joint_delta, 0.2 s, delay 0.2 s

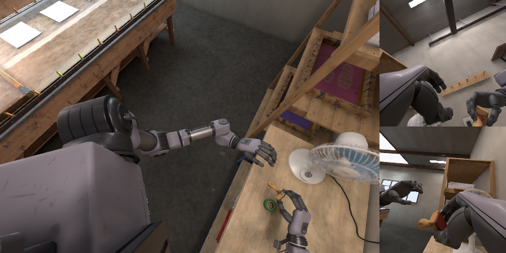R joints 17 6 73 96 -64 -63, 557 -70 218, 14 83 -55, 60 37 71, 27, tips 14 25 124, 22 66 126, 5 67 125, -12 59 122, -31 61 110. L joints 5 8 84 126 -57 -96, 519 71 282, 50 -83 -24, -28 11 -95, 43, tips 15 -18 124, 23 -76 125, 5 -76 125, -13 -76 122, -34 -77 110. Torso joints 712. Base. Camera 177 57 921, 11 39 -91, 96 -28 0

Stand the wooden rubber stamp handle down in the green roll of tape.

R535500477412440395485t502518495i499487497m500494498r500501500l500500500 L559521458443400491501t500501500i500500500m500500500r500500500l500500500
